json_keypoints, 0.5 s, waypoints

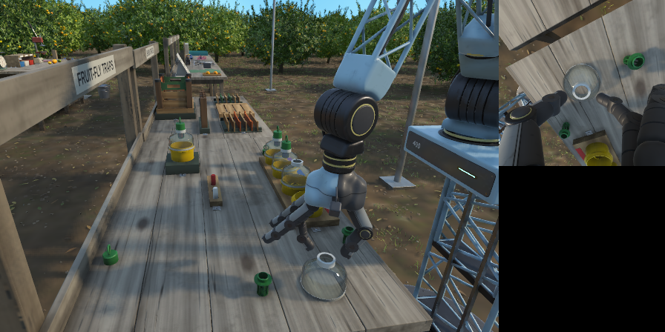R 534 247 109, 0 0 -100, 92 -39 0, 52, tips 0 -39 175, 30 122 159, 0 37 178, -30 122 160. Base. Camera 757 779 518, -10 -92 -39, -100 10 1
{"arm": {"points": [534.1, 247.9, 229.3, 500.6, 261.7, 109.3, 567.1, 233.2, 109.3], "thumb": [0.0, -38.9, 175.4], "index": [30.3, 122.0, 159.4], "middle": [0.0, 36.8, 178.4], "ring": [-30.3, 121.8, 159.6]}, "base": [0.0, 0.0, 0.000]}

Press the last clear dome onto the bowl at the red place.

{"arm": {"points": [533.0, 246.6, 204.0, 504.6, 259.5, 84.1, 561.4, 235.2, 83.9], "thumb": [0.0, -32.9, 176.5], "index": [30.3, 125.0, 156.4], "middle": [0.0, 29.1, 178.4], "ring": [-30.3, 125.0, 156.5]}, "base": [-0.1, 0.0, 0.000]}
